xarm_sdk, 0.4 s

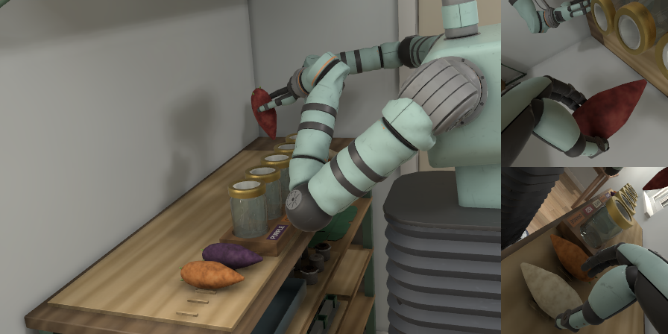R 451 -382 91, 0 0 -100, -2 100 0, 64, tips 13 1 105, 18 77 106, 3 78 105. L 458 -14 261, 91 13 -38, -14 99 1, 45, tips 13 -11 105, 18 -69 105, 3 -69 105. Base. Camera -17 1247 539, 37 -88 -30, -93 -36 -9
right.set_servo_cartesian([450.8, -382.1, 91.3, 179.9, -0.2, -178.8])
right.set_gripper_position(674)
right.move_thumb(12.6, 1.2, 104.8)
right.move_index(18.0, 77.5, 105.5)
right.move_middle(3.4, 77.8, 105.2)
left.set_servo_cartesian([458.4, -14.5, 261.3, 178.9, 67.5, -172.9])
left.set_gripper_position(473)
left.move_thumb(12.8, -11.3, 104.6)
left.move_index(17.9, -68.6, 105.4)
left.move_middle(3.4, -69.0, 105.5)
base.move(0.0, 0.0, 0.0)

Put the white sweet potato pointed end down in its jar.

right.set_servo_cartesian([450.8, -381.9, 91.5, 179.9, -0.2, -178.8])
right.set_gripper_position(669)
right.move_thumb(12.8, 0.8, 104.6)
right.move_index(17.9, 77.6, 105.5)
right.move_middle(3.4, 77.4, 105.2)
left.set_servo_cartesian([435.2, -92.9, 248.0, 178.2, 79.7, -172.4])
left.set_gripper_position(320)
left.move_thumb(13.9, -28.0, 101.3)
left.move_index(16.9, -55.9, 103.3)
left.move_middle(3.5, -63.9, 104.9)
base.move(0.0, 0.1, 0.0)
